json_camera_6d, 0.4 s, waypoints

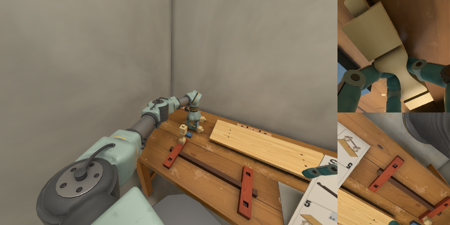R 327 183 185, 0 82 57, -92 -22 32, 142, tips 0 -82 147, 71 41 147, -71 41 147. L 178 111 812, 9 85 52, 54 -48 69, 7, tips 0 23 146, 5 -3 145, -5 -3 145. Base. Head 45 35. Camera 583, 0 -82 -57
{"right": {"position": [0.327, 0.183, 0.185], "rotation": [-0.390, 0.526, -0.755, -0.921, -0.221, 0.322], "gripper": 0.142, "thumb": [0.000, -0.082, 0.147], "index": [0.071, 0.041, 0.147], "middle": [-0.071, 0.041, 0.147]}, "left": {"position": [0.178, 0.111, 0.812], "rotation": [-0.836, -0.219, 0.503, 0.541, -0.485, 0.688], "gripper": 0.007, "thumb": [0.000, 0.023, 0.146], "index": [0.005, -0.003, 0.145], "middle": [-0.005, -0.003, 0.145]}, "base": [0.000, 0.000, 0.000], "head": [0.778, 0.605]}

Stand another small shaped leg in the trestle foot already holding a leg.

{"right": {"position": [0.327, 0.183, 0.185], "rotation": [-0.390, 0.527, -0.755, -0.921, -0.221, 0.322], "gripper": 0.142, "thumb": [0.000, -0.082, 0.147], "index": [0.071, 0.041, 0.147], "middle": [-0.071, 0.041, 0.147]}, "left": {"position": [0.177, 0.068, 0.782], "rotation": [-0.836, -0.219, 0.503, 0.540, -0.485, 0.688], "gripper": 0.022, "thumb": [0.000, -0.002, 0.133], "index": [-0.023, 0.014, 0.119], "middle": [0.024, 0.014, 0.119]}, "base": [0.000, 0.000, 0.000], "head": [0.778, 0.605]}
